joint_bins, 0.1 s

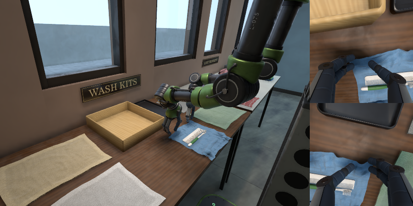R joints -8 -2 77 40 -83 74, 406 -107 39, 0 0 -100, 27 -96 0, 31, tips 0 -25 145, 12 23 147, -12 24 147. L joints -13 -1 77 41 -80 79, 406 75 39, 0 0 -100, -25 -97 0, 31, tips 0 25 146, 12 -24 147, -12 -23 147. Torso joints 821. Base. Camera -16 749 546, 58 -71 -41, -76 -64 4

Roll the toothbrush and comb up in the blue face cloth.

128 127 134 128 124 131 63 128 128 128 128 128 128 128 128 128 128 127 134 128 124 131 63 128 128 128 128 128 128 128 128 128 122 128 128 128
